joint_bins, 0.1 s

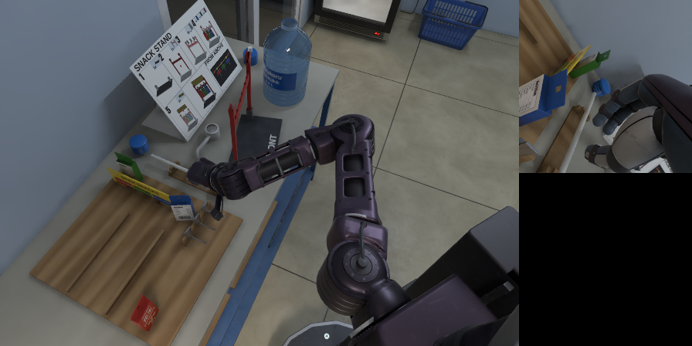R joints 95 134 -110 125 26 -66 60, 161 -592 171, -16 -33 -93, 57 -80 18, 18, tips 12 24 105, 20 55 105, 5 55 105, -8 34 55, -18 33 50. Torso joints 675. Base. Camera 288 -69 962, -28 -50 -82, -87 49 0

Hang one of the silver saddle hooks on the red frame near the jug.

134 125 114 125 117 128 136 59 128 128 128 128 128 128 128 128 128 128 128 128 128 128 128 128 128 128 128
